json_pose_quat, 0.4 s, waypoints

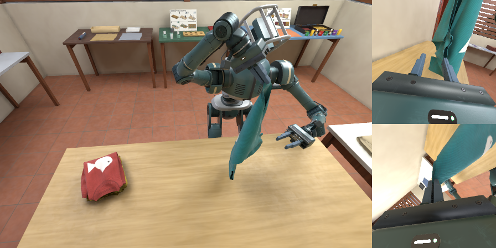R 489 -167 557, 36 64 -67, -54 -45 -72, 3. L 520 6 258, 28 -96 -1, -96 -28 1, 41. Base. Camera 956 -481 842, -71 8 -70, 11 99 1
{"right": {"position": [0.489, -0.167, 0.557], "rotation": [0.400, -0.849, 0.342, -0.052], "gripper": 0.003}, "left": {"position": [0.520, 0.006, 0.258], "rotation": [0.424, 0.570, -0.422, 0.563], "gripper": 0.041}, "base": [0.000, 0.000, 0.000]}

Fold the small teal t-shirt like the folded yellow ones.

{"right": {"rotation": [0.401, -0.849, 0.342, -0.052]}, "left": {"position": [0.513, -0.018, 0.272], "rotation": [0.382, 0.601, -0.383, 0.589], "gripper": 0.036}}
